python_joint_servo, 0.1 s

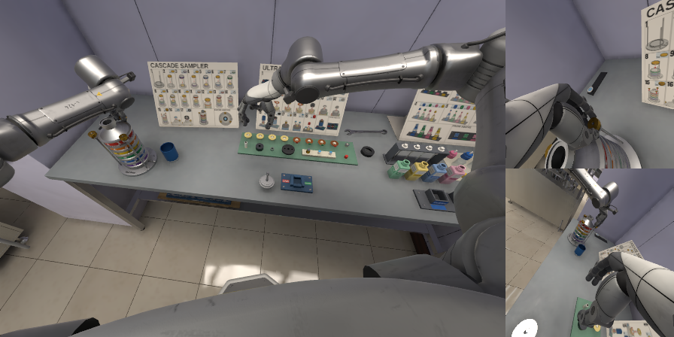R joints 79 63 -80 122 76 -43 21, 600 -100 1072, 0 0 -100, 51 86 0, 57, tips 13 14 134, 25 88 136, 7 88 135, -11 44 71. L joints 64 52 -67 76 44 -79 88, 800 402 1005, -1 0 -100, -69 -72 0, 13, tips 16 -35 134, 25 -68 136, 5 -59 133, -11 -46 61. Torso joints 794. Base. Camera 129 -11 1483, 58 -9 -81, -16 -99 0
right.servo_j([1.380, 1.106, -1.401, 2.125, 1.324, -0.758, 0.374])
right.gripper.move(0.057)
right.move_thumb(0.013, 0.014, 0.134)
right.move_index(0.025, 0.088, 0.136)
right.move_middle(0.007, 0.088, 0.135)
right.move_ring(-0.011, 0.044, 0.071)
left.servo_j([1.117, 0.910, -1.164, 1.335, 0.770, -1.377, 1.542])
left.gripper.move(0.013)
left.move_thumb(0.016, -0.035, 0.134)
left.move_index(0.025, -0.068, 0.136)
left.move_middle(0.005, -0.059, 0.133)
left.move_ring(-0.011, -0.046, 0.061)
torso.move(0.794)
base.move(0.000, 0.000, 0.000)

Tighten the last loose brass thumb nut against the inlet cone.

right.servo_j([1.382, 1.106, -1.400, 2.123, 1.329, -0.758, 0.370])
right.move_thumb(0.012, 0.014, 0.134)
right.move_middle(0.007, 0.087, 0.135)
left.servo_j([1.098, 0.993, -1.172, 1.399, 0.833, -1.150, 1.263])
left.gripper.move(0.000)
left.move_thumb(0.019, -0.070, 0.118)
left.move_index(0.022, -0.045, 0.127)
left.move_middle(0.006, -0.053, 0.130)
left.move_ring(-0.011, -0.045, 0.061)
torso.move(0.793)
